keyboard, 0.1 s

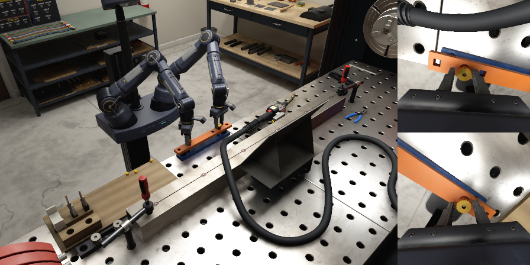R -81 1047 1361, 0 100 0, -18 0 -98, 40. L 90 1046 1503, 0 100 0, -64 0 -76, 38. Base. Camera 1988, -1 59 81, 100 2 0

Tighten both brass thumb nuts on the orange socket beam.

R> q1 L> q1 z5
